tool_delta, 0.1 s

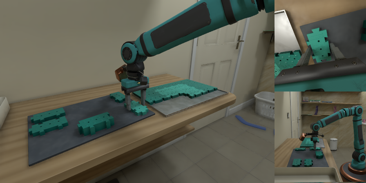R -12 287 581, 0 100 0, -82 0 -57, 65. Camera 316, -1 36 93, 100 2 0

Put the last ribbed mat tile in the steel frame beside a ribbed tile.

R499500503500500500500
